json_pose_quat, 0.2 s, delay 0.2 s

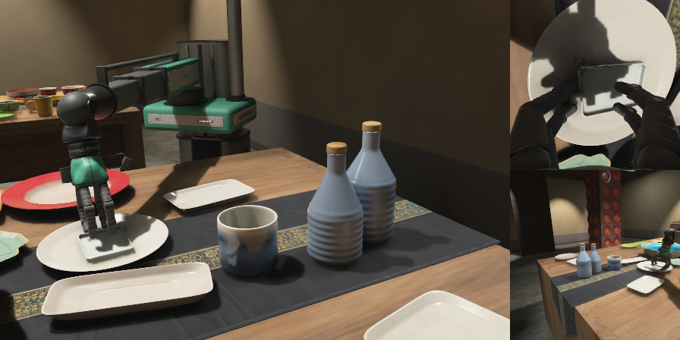R 843 205 785, 17 20 -96, 63 73 26, 58, tips 18 -37 146, 18 37 146, -18 37 146, -18 -37 146. Camera 1540 805 1173, -90 -32 -30, -33 94 -3
{"arm": {"position": [0.843, 0.205, 0.785], "rotation": [0.046, 0.348, 0.928, 0.125], "gripper": 0.058, "thumb": [0.018, -0.037, 0.146], "index": [0.018, 0.037, 0.146], "middle": [-0.018, 0.037, 0.146], "ring": [-0.018, -0.037, 0.146]}}

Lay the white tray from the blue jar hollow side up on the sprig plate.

{"arm": {"position": [0.841, 0.203, 0.786], "index": [0.018, 0.036, 0.146]}}
